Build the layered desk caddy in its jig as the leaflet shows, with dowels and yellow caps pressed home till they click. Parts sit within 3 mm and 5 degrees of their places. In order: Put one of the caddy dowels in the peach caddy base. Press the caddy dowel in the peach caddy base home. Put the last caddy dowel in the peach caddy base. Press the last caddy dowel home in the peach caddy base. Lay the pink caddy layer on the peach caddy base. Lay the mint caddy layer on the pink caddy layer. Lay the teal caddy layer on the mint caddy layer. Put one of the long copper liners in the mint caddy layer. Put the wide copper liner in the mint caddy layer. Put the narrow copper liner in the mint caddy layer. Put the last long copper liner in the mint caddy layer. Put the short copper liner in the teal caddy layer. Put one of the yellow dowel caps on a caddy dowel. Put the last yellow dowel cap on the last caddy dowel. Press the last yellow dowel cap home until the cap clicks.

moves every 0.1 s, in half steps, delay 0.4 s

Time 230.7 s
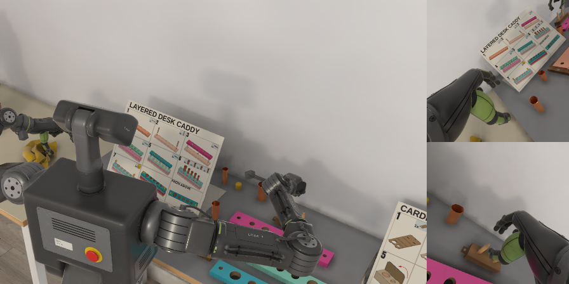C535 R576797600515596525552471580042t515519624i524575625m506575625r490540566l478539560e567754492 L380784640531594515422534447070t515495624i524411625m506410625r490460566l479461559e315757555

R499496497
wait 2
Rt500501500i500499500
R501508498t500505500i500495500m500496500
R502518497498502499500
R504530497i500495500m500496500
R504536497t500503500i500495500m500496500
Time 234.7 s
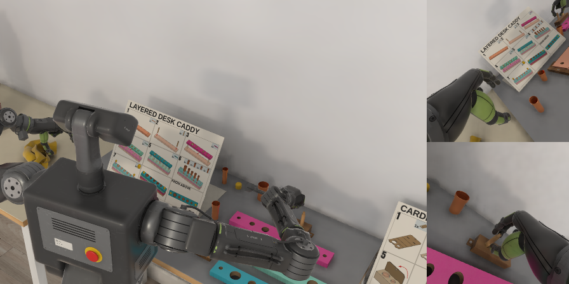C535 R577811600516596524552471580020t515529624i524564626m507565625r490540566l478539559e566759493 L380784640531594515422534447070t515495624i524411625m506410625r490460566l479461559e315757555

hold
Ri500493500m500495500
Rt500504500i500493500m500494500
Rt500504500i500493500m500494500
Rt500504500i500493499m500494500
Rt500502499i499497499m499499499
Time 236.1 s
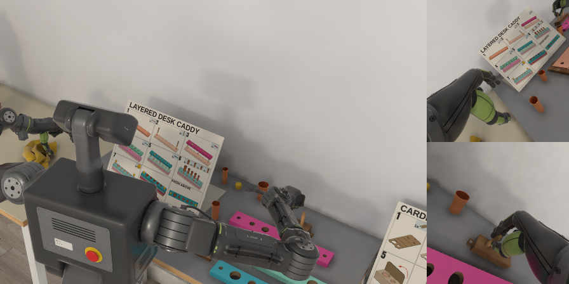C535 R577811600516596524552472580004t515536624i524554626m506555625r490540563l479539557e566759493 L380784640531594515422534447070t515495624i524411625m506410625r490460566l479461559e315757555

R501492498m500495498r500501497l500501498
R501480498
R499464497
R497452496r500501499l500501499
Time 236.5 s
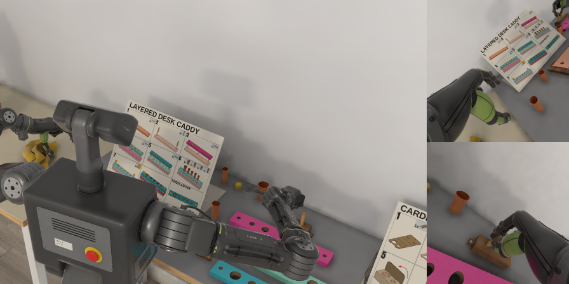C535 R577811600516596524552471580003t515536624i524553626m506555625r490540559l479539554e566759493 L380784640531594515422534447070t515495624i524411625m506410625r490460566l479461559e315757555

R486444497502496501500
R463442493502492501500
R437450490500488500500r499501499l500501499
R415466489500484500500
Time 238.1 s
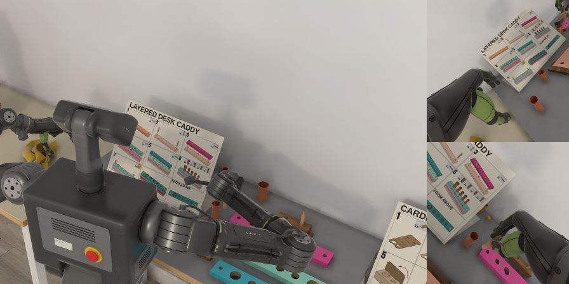C535 R518793595507596528522471593003t515536624i524553626m507555625r490542556l478542551e564761504 L380784640531594515422534447070t515495624i524411625m506410625r490460566l479461559e315757555

R399498513502478501500e457518574
R400496515501478503500
R401498518499480502500
R401498523500480500500
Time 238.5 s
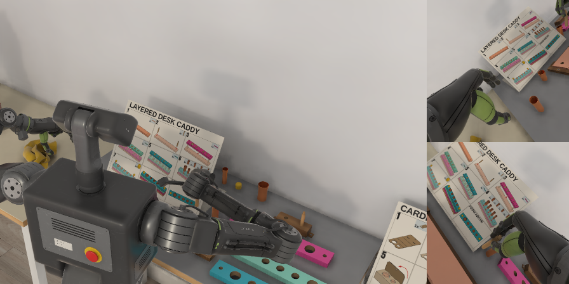C535 R492793597502596529505471595003t515536624i524553626m507555625r490542556l478542551e557768520 L380784641531594515422534447070t515495624i524411625m506410625r490460566l479461559e315757555

R402498524500480500500e437510568
R403500522502482501500e436506563
R411506519502484501500e440508551
R421512518502484501500e445508541
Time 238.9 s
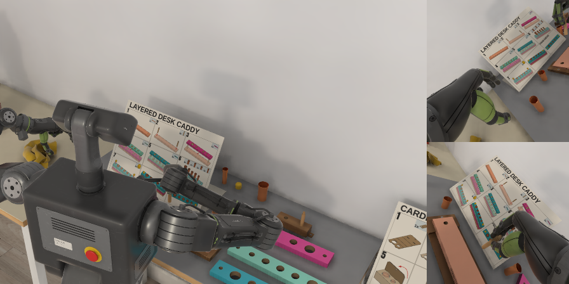C535 R469793602497596529490471595003t515536624i524553626m507555625r490542556l478542551e545773535 L380784640531594515422534447070t515495624i524411625m506410625r490460566l479461559e315757555

R438518513502486501500
R456526510502488501500
R473530503499492502500
R488526500
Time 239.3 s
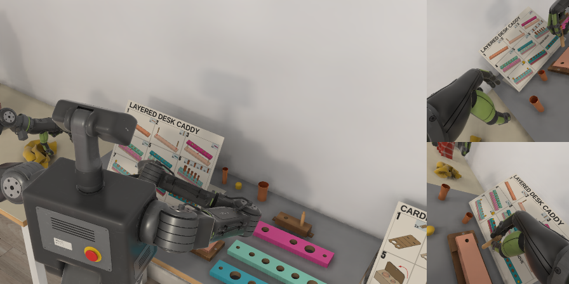C535 R450795607494596529479471593003t515536624i524553626m507555625r490542556l478542551e532774547 L380784641531594515422534447070t515495624i524411625m506410625r490460566l479461559e315757555

R498516499
R502506497502500501500
hold
hold
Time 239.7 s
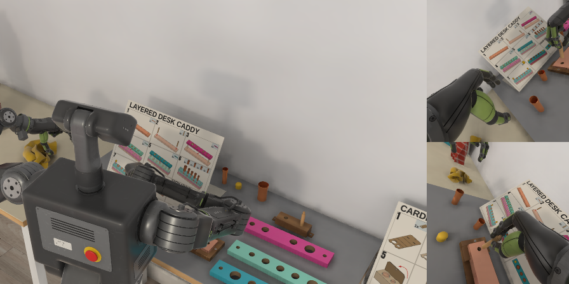C535 R445801609492596528474471592003t515536624i524553626m507555625r490542556l478542551e527777548 L380784640531594515422534447070t515495624i524411625m506410625r490460566l479461559e315757555

R501496498
hold
hold
R503496499
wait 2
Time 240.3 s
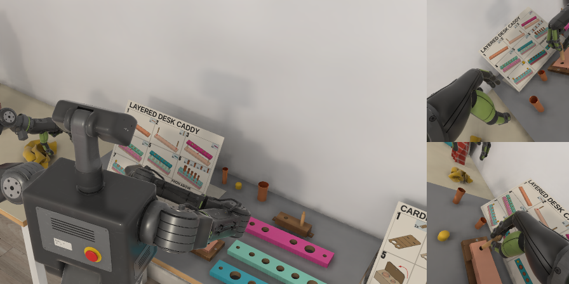C535 R445802609492596528475471592003t515536624i524553626m507555625r490542556l478542551e527778548 L380784640531594515422534447070t515495624i524411625m506410625r490460566l479461559e315757555

R502498497t502510498i498494498r500501499
hold
hold
R500502500497500498500
R498504503496500495500
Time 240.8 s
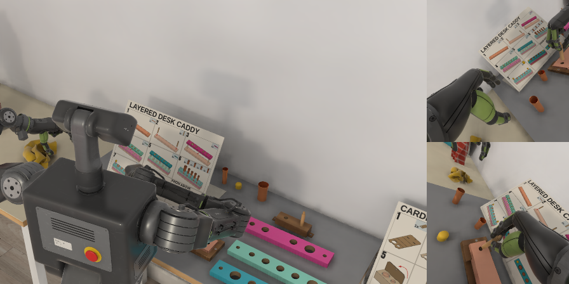C535 R445802609492596528475471592003t515536624i524553626m507555625r490542556l478542551e527778548 L380784640531594515422534447070t515495624i524411625m506410625r490460566l479461559e315757555

R497504505496500495500
R498506503495500497500
R500506504493500496500m499497499
R498504503495500497500
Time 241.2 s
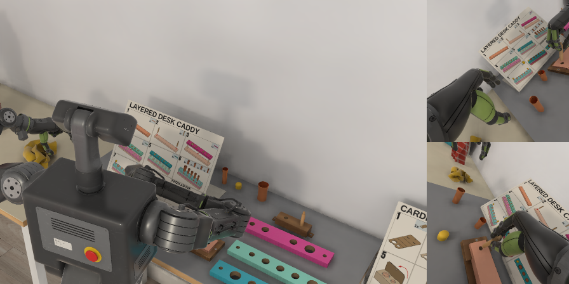C535 R445802609493596527474472593003t515536625i524554626m507555625r490543556l478542551e526777549 L380784640531594515422534447070t515495624i524411625m506410625r490460566l479461559e315757555

R499504502497500498500
R500506500
R501506498
R501506498
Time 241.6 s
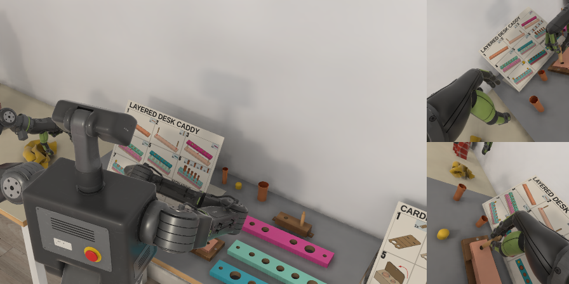C535 R444804610496597522473477594003t515536625i524554626m506555625r490543556l478542551e525776550 L380784641531594515422534447070t515495624i524411625m506410625r490460566l479461559e315757555

R502508497
R502508497
R502508497
R504512497
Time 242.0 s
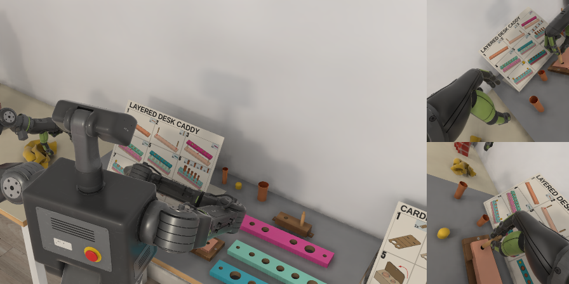C535 R444806611497598521473479594003t516536625i524554626m506555625r490543556l478542551e524777550 L380784640531594515422534447070t515495624i524411625m506410625r490460566l479461559e315757555

R504514497t500509497
R504516497
hold
R501498498500500500500
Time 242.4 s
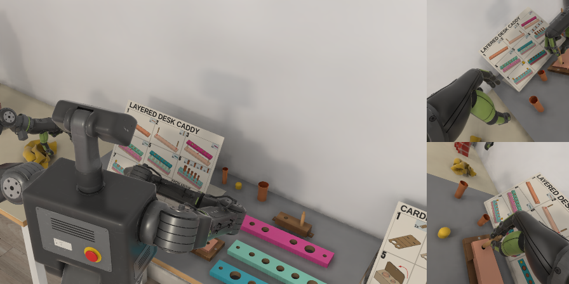C535 R444807611496598522473478594002t515537624i524553626m506555625r490543556l478542551e524778550 L380784640531594515422534447070t515495624i524411625m506410625r490460566l479461559e315757555

hold
Rt500507497m500494498
hold
hold
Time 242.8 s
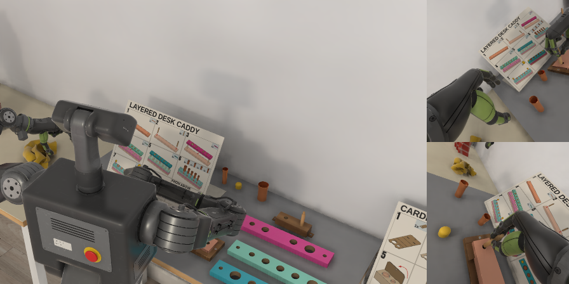C535 R444808611496597522473478594002t515538624i524553626m506556626r490543556l478542551e524778550 L380784640531594515422534447070t515495624i524411625m506410625r490460566l479461559e315757555

hold
R502498497498500499500
R502494497497500498500
R501490498497500498500
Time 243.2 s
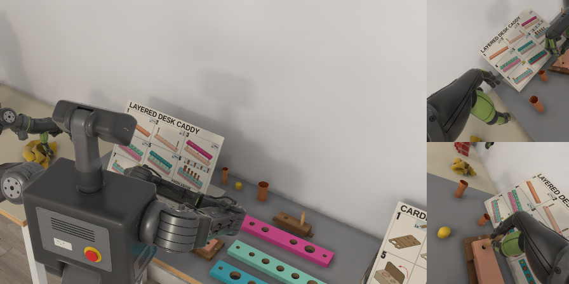C535 R444807611496597522473478594002t515537624i524552626m506555626r490543556l478542551e524778550 L380784640531594515422534447070t515495624i524411625m506410625r490460566l479461559e315757555

R501490498492500498500
R501494498489500496500
hold
R499496497497500498500
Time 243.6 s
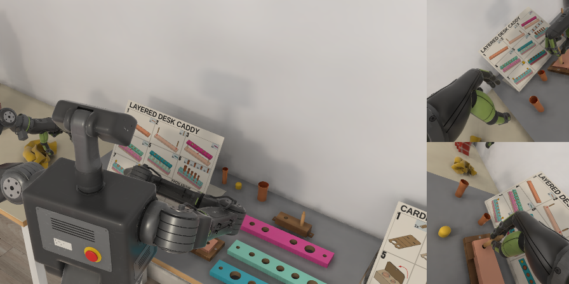C535 R444807611497598520473480594002t515537624i524552626m506555626r490543556l478542551e524777550 L380784640531594515422534447070t515495624i524411625m506410625r490460566l479461559e315757555

hold
hold
hold
hold
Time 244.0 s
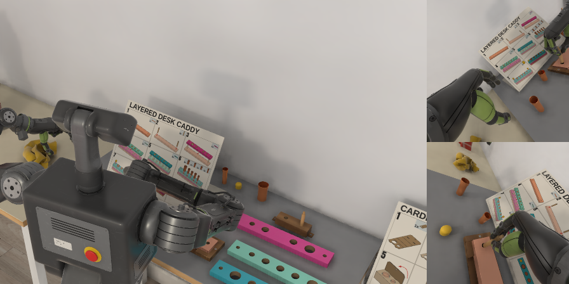C535 R444806611499599514473486595002t515537624i524552626m506555626r490543556l478542551e522775552 L380784641531594515422534447070t515495624i524411625m506410625r490460566l479461559e315757555

R502500497
hold
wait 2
R501500498
R499500502
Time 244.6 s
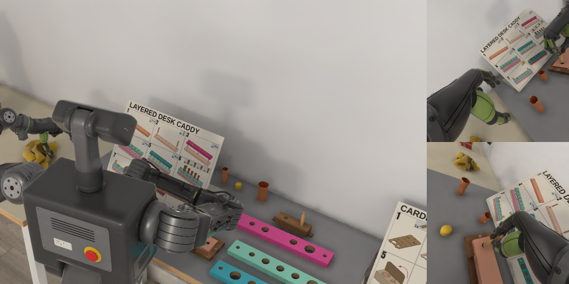C535 R444806611500599514473487595002t515537624i524552626m506555626r490543556l478542551e522775552 L380784640531594515422534447070t515495624i524411625m506410625r490460566l479461559e315757555

R499502502
R500504500
R501506498t499508497i499496498m500495497
R501506498
R502506497
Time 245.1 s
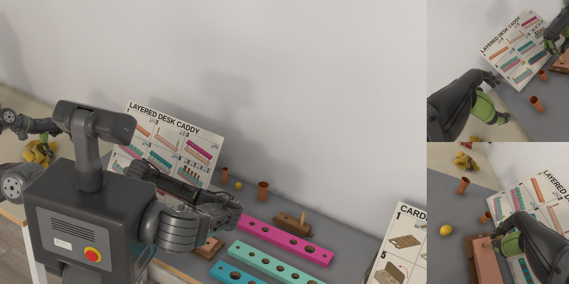C535 R444807611500599514473487595002t515537624i524552626m506555626r490543556l478542551e522776552 L380784640531594515422534447070t515495624i524411625m506410625r490460566l479461559e315757555

R502508497
R504508497
hold
hold
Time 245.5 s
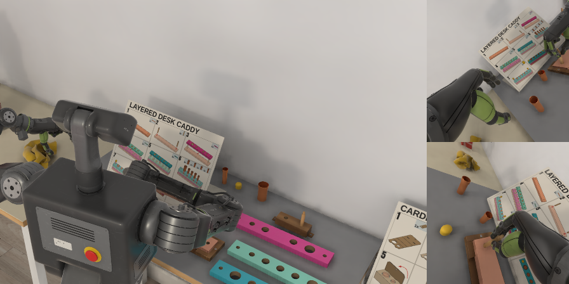C535 R444808611499599514473486595002t514537623i524552625m506555625r490543556l478542551e522776552 L380784640531594515422534447070t515495624i524411625m506410625r490460566l479461559e315757555

hold
R501502498
Rt500504499i499498500m500497499
R502500497t500499500i500499500m500499500
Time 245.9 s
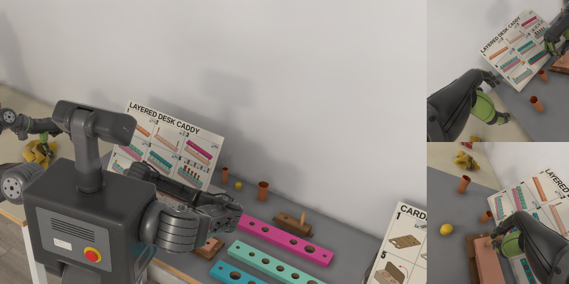C535 R444809611499599514473486595002t514537623i524552625m506555625r490543556l478542551e522777552 L380784640531594515422534447070t515495624i524411625m506410625r490460566l479461559e315757555

Rt500498500i500502500m500502500
Rt500496500i500504500m500504500
R501498498t500489500i501517501m500512500r500499502l500499501
Rt500489501i500515500m500513500r501497503l501497503
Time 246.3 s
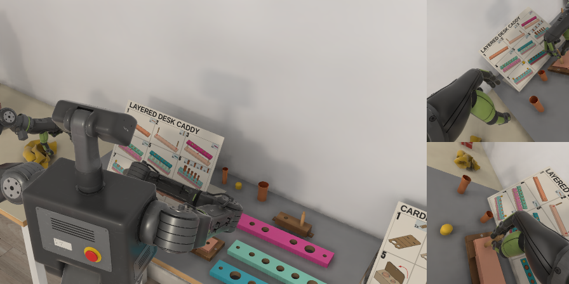C535 R444809611500599514473486595004t515536624i524552626m506556625r490543556l478542551e522777552 L380784640531594515422534447070t515495624i524411625m506410625r490460566l479461559e315757555

R501490498t500494501i499511499m500508500r500498506l500499504
R502480497i499503499r500499504l500499503
R502468497t501501500m500499500l501499505
R501458498r500500502
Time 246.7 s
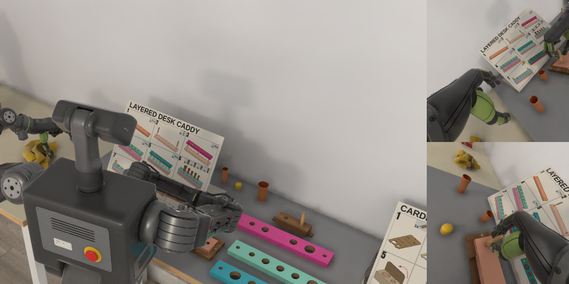C535 R444809611500599514473487595024t514527624i525566626m506567625r490541557l478541552e522777552 L380784641531594515422534447070t515495624i524411625m506410625r490460566l479461559e315757555

R505462491501500503500r500500502l501500504
R515472481500500504500r500500502l500500502
R523486476500500504500r500500502
R519496478500500504500r500500502
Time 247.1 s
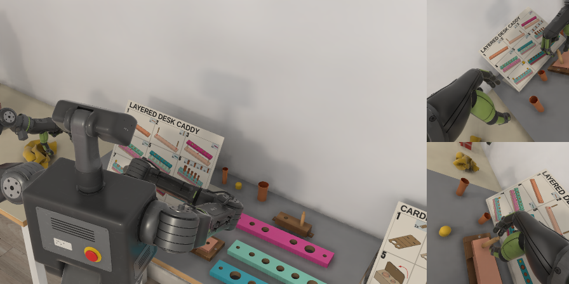C535 R444803611500599514473487595028t515526624i524569625m506568625r490540562l479539558e522774553 L380784640531594515422534447070t515495624i524411625m506410625r490460566l479461559e315757555

R512500486r500500502
Re507494499
R502500497
hold
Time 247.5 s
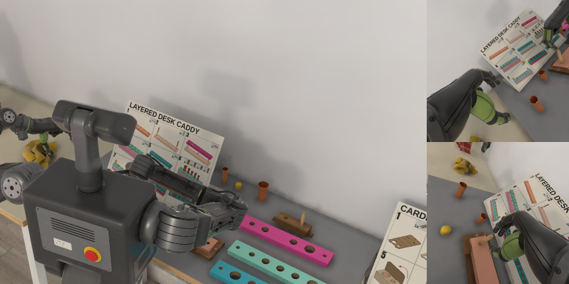C535 R447800607496599514473485595028t515526624i524569625m506568625r490540565l478539559e526774551 L380784640531594515422534447070t515495624i524411625m506410625r490460566l479461559e315757555

hold
R502500497
R501504498
R501506498
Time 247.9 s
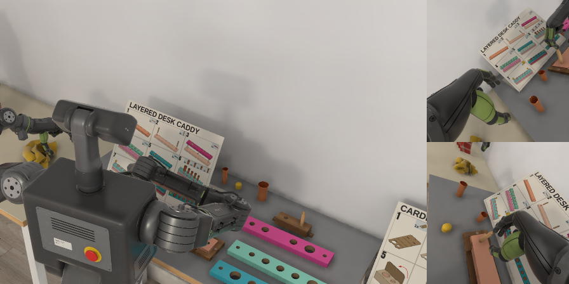C535 R448800607496599514473486595028t515526624i524569625m506568625r490540566l479539559e527774550 L380784641531594515422534447070t515495624i524411625m506410625r490460566l479461559e315757555

R501508498
R502512497
R504514497
R504518497i500499501
R504520497i500498501
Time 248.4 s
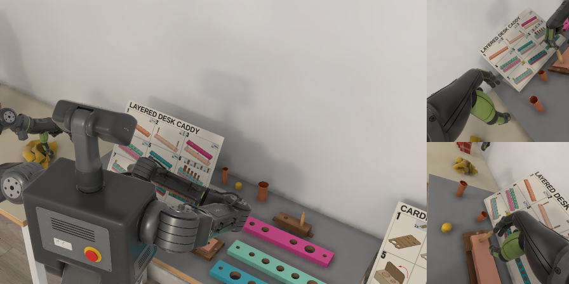C535 R448801607496599514473485595028t515526624i524569625m506568625r490540566l479539559e527774550 L380784640531594515422534447070t515495624i524411625m506410625r490460566l479461559e315757555

R505524496
R506528494
R506532494i500497500
R506536494
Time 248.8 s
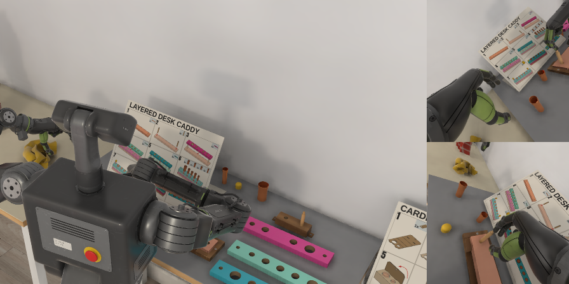C535 R447801607495599516473483595028t515526624i524570626m506568625r490540566l479539559e527775549 L380784640531594515422534447070t515495624i524411625m506410625r490460566l479461559e315757555

R508538493
R502498501500500500500i499496500
Ri499495500
hold
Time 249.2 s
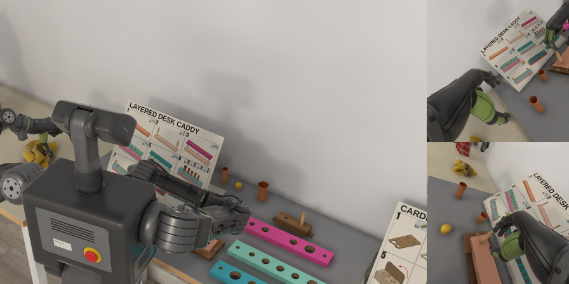C535 R447802607494598517473482595028t515526624i524570626m506568625r490540566l479539559e528776549 L380784640531594515422534447070t515495624i524411625m506410625r490460566l479461559e315757555

Ri500501500
hold
Ri500502500
R502498497i500502500
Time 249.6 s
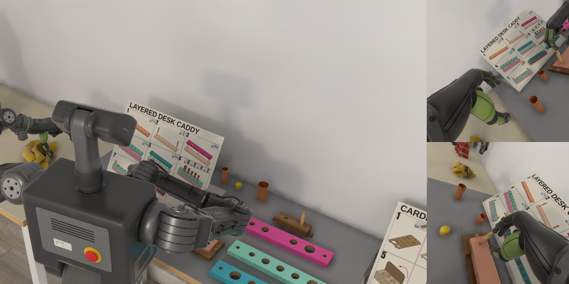C535 R447802608493598518473481594026t515526624i523566626m506568625r490540566l479539559e528776548 L380784641531594515422534447070t515495624i524411625m506410625r490460566l479461559e315757555

R501490498
R501482498
hold
R500492496
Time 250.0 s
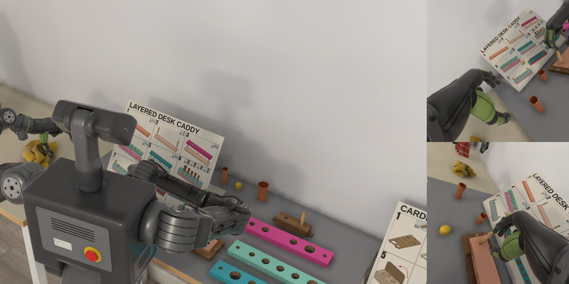C535 R447802608494598518473481595027t515526624i523568626m506568625r490540566l479539559e528776549 L380784640531594515422534447070t515495624i524411625m506410625r490460566l479461559e315757555

Ri500499500
hold
R501500498
R499508497
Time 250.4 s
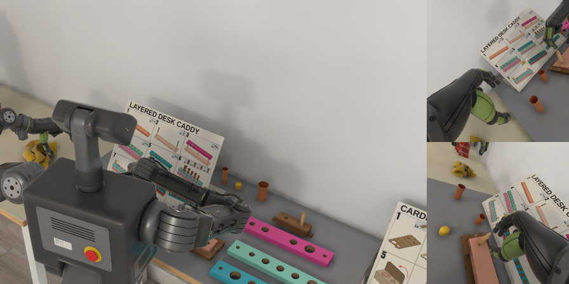C535 R447800608494598517473482595028t515526624i523569626m506568625r490540566l479539559e528775549 L380784641531594515422534447070t515495624i524411625m506410625r490460566l479461559e315757555

R499512497
R499506497
hold
hold
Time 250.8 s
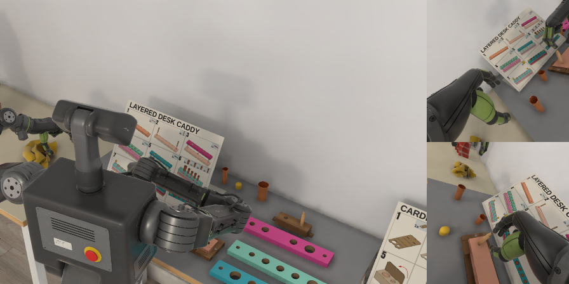C535 R447800608494598518473481595027t515526624i523568626m506568625r490540566l479539559e528775549 L380784640531594515422534447070t515495624i524411625m506410625r490460566l479461559e315757555

R502498497
R502502497
R503506495
R503506495
R504510493
R505514491
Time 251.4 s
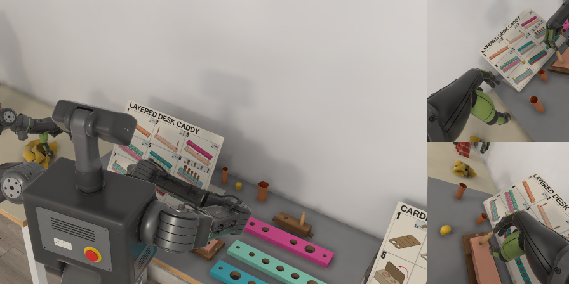C535 R447801608494598518473481595027t515526624i523568626m506568625r490540566l479539559e527776549 L380784640531594515422534447070t515495624i524411625m506410625r490460566l479461559e315757555

R505518491
R506522494
R506524494
R506528494i500496499
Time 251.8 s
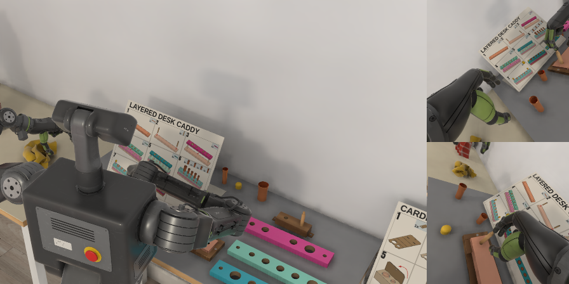C535 R447802607493598519473480594028t515526624i524570626m506568625r490540566l479539559e528777548 L380784640531594515422534447070t515495624i524411625m506410625r490460566l479461559e315757555

R506532494i500495499
R507536495i500494499
R508538493i499493500
R508542493i499492500
